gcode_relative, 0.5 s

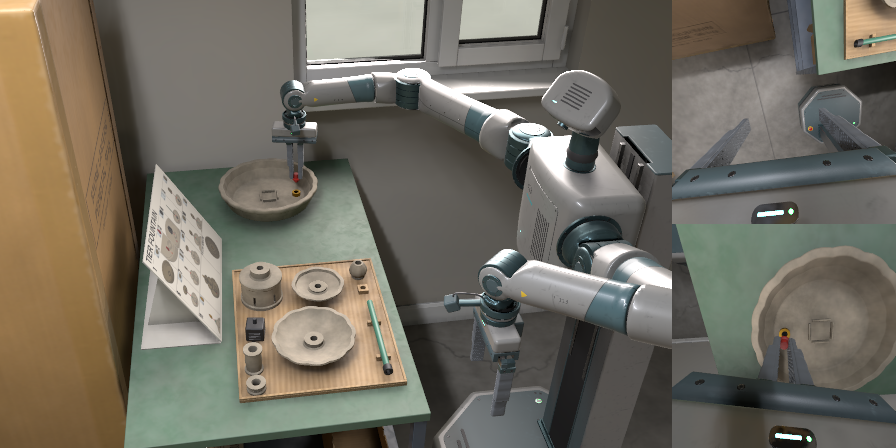R 630 -626 90, 0 0 -100, 98 -18 0, 14. L 346 391 234, 0 0 -100, 0 -100 0, 128. Base. Camera 757 1366 1321, -10 -81 -58, -99 12 0

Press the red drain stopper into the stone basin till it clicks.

T1 G91 G1 X0.8 Y1.7 Z-13.0 A0.0 B0.0 C0.0 S0.0
